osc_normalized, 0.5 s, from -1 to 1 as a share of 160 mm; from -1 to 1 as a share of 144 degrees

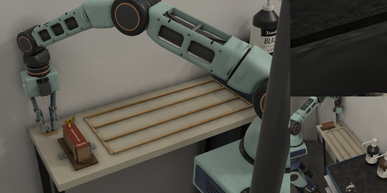R 591 360 28, 0 -1 -100, -1 -100 1, 21. Base. Camera -452 579 738, 76 -41 -51, -48 -88 -1

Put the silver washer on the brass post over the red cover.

[-0.085, -0.045, 0.387, 0.000, 0.000, 0.000, 0.82, 0.000, 0.000, 0.000]
